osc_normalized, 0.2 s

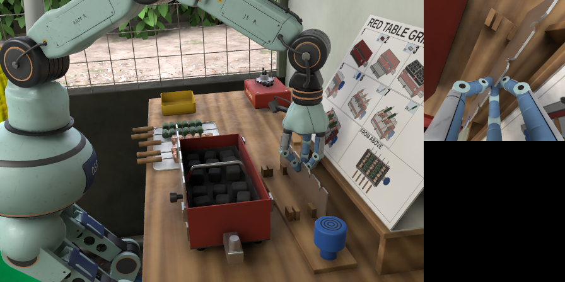R 556 -278 78, 0 1 -100, 100 3 0, 0, tips 0 -11 146, 6 2 146, -4 2 146. Base. Camera 279 -1024 507, 10 90 -42, 99 -13 -5

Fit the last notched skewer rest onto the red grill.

[-0.055, -0.004, 0.133, 0.000, 0.000, 0.000, 0.59, 0.000, 0.000, 0.000, 0.000, 0.000, 0.000, 0.000, 0.000, 0.000, 0.000, 0.000, 0.000]
